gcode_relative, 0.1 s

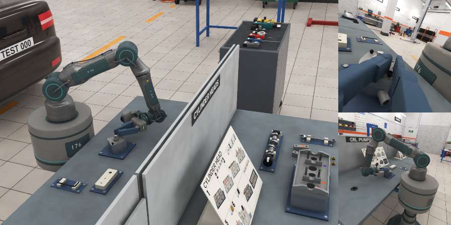R 334 134 82, -13 -99 -6, -99 13 2, 7. Base. Camera 1767 -833 1076, -65 60 -46, 70 72 -4

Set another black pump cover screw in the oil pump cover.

G91 G1 X0.0 Y0.0 Z0.0 A0.0 B0.0 C0.0 S16.9
